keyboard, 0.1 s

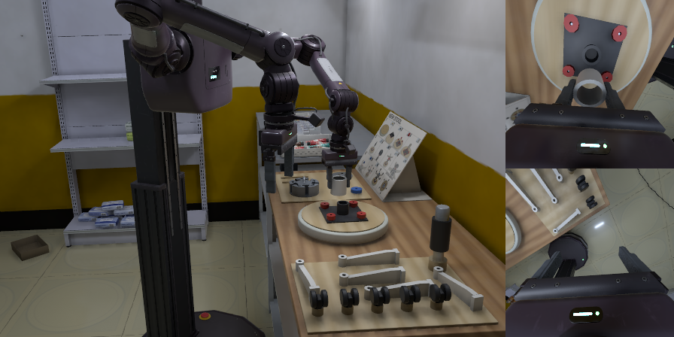R 52 356 1042, 0 100 0, -39 0 -92, 110. L 277 558 1559, 0 100 0, -99 0 -15, 52. Base. Camera 693, -1 30 95, 100 3 0

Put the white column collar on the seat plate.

L> d1 f1 s9 x10
